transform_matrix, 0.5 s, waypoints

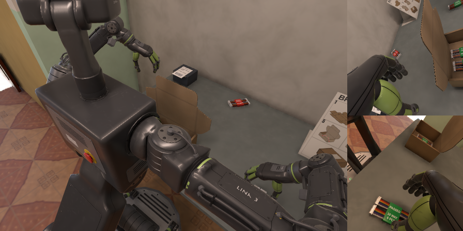R 256 -442 92, -16 0 -99, 0 100 0, 67, tips 15 6 124, 21 89 126, 4 88 125, -13 88 122, -28 90 109. L 390 192 266, 4 -8 -100, -48 87 -9, 62, tips 15 -8 125, 21 -85 126, 4 -85 125, -13 -86 122, -27 -88 109. Base. Camera -175 -403 759, 57 44 -70, 61 -79 0
right matrix: -0.987 0.000 -0.159 0.256 0.000 1.000 -0.001 -0.442 0.159 -0.001 -0.987 0.092; gripper: 0.067; thumb: 0.015 0.006 0.124; index: 0.021 0.089 0.126; middle: 0.004 0.088 0.125; ring: -0.013 0.088 0.122; little: -0.028 0.090 0.109
left matrix: -0.874 -0.485 0.043 0.390 -0.487 0.870 -0.077 0.192 0.000 -0.088 -0.996 0.266; gripper: 0.062; thumb: 0.015 -0.008 0.125; index: 0.021 -0.085 0.126; middle: 0.004 -0.085 0.125; ring: -0.013 -0.086 0.122; little: -0.027 -0.088 0.109
base: 0.000 0.000 0.000

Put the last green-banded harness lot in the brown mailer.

right matrix: -0.987 -0.016 -0.159 0.254 -0.016 1.000 -0.001 -0.450 0.159 0.002 -0.987 0.019; gripper: 0.068; middle: 0.004 0.087 0.125; little: -0.028 0.091 0.109
left matrix: -0.874 -0.485 0.044 0.391 -0.487 0.870 -0.077 0.192 0.000 -0.089 -0.996 0.266; index: 0.021 -0.086 0.126; little: -0.028 -0.088 0.109
